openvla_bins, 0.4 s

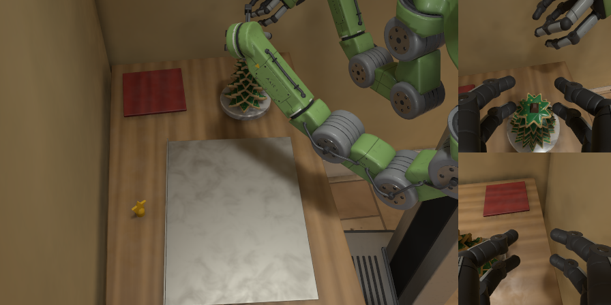R 85 -420 1550, -77 40 49, 0 -78 63, 38, tips 18 -27 146, 18 27 146, -18 27 147, -18 -27 146. L 53 -306 1436, 6 -19 98, 100 7 -5, 47, tips 18 31 146, 18 -31 147, -18 -31 147, -18 32 146. Base. Camera 2013, 1 -63 -78

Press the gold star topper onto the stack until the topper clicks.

128 128 128 128 128 128 77 128 128 128 128 128 128 128 128 128 128 128 128 128 120 111 128 128 128 96 128 128 128 128 128 128 128 128 128 128 128 128 128 128 128
